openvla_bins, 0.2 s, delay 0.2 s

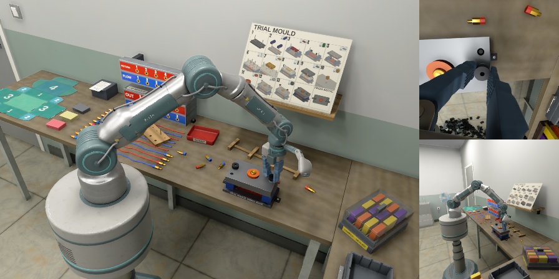R 266 158 1365, 4 83 55, 70 37 -62, 27. Camera 1059, 2 -80 -60

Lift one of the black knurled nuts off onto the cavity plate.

129 126 131 130 60 77 50
